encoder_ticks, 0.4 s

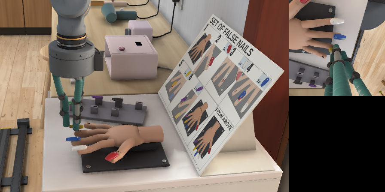R joints -4 98 53 104 -7 27 29, 190 -361 71, 0 0 -100, -77 64 0, 17. Torso joints 794. Camera -639 -331 574, 86 -21 -46, -21 -98 6
2001,3166,2649,3229,1970,2360,2375,17,794

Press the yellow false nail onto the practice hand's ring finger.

2001,3166,2664,3224,1975,2347,2378,9,794
